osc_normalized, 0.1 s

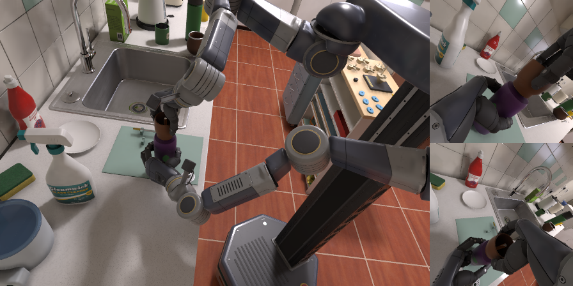R 484 -290 196, 1 2 -100, 24 -97 -1, 52, tips 14 14 124, 24 81 125, 6 81 125, -10 43 56, -22 42 51. L 484 -288 93, -49 -84 -24, -86 51 1, 58, tips 15 -10 124, 24 -83 125, 6 -83 125, -10 -43 56, -22 -42 51. Base. Camera 661 214 720, -39 -56 -73, -89 43 14

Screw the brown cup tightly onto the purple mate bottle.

[0.000, 0.000, 0.000, 0.000, 0.000, 0.000, -0.15, 0.001, -0.010, 0.000, 0.001, 0.007, 0.000, 0.000, 0.007, 0.000, 0.000, 0.000, 0.000, 0.000, 0.000, 0.000, 0.000, 0.000, 0.000, 0.000, 0.000, 0.000, 0.10, 0.000, 0.000, 0.000, 0.000, 0.000, 0.000, 0.000, 0.000, 0.000, 0.000, 0.000, 0.000, 0.000, 0.000, 0.000, 0.000, 0.000, 0.000]
